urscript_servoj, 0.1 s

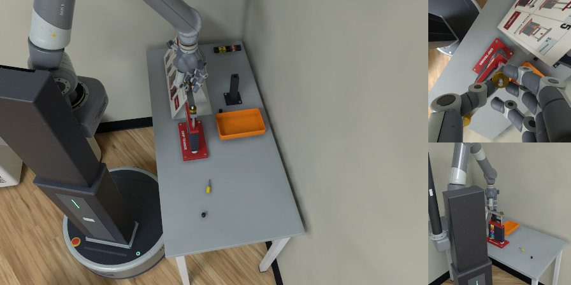R joints 53 17 -6 124 -9 45 -39, 281 -364 1055, 0 0 -100, 83 -55 0, 16, tips 0 -19 174, 30 14 177, 0 20 178, -30 -4 171. Torso joints 874. Base. Camera -561 -576 1981, 54 7 -84, 17 -99 3
servoj([0.9302, 0.3048, -0.1025, 2.1725, -0.1567, 0.7792, -0.6803])
rq_move(228)
set_thumb([0.000, -0.019, 0.174])
set_index([0.030, 0.014, 0.177])
set_middle([0.000, 0.020, 0.178])
set_ring([-0.030, -0.004, 0.171])
set_torso([0.874])
set_base([0.000, 0.000, 0.0000])

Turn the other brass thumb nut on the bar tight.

servoj([0.9007, 0.3028, -0.1341, 2.1739, -0.1418, 0.7819, -0.5458])
rq_move(254)
set_thumb([0.000, 0.005, 0.162])
set_index([0.030, -0.002, 0.171])
set_middle([0.000, 0.001, 0.171])
set_ring([-0.030, -0.005, 0.171])
set_base([0.000, 0.000, -0.0001])
